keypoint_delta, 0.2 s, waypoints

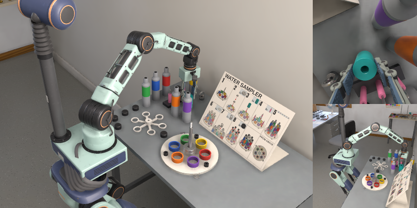R 168 1191 1683, 0 100 0, -87 0 -49, 50. Base. Camera 1264, 0 59 81, 100 0 0

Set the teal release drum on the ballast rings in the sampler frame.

R500465498492500496509501505 B500500500
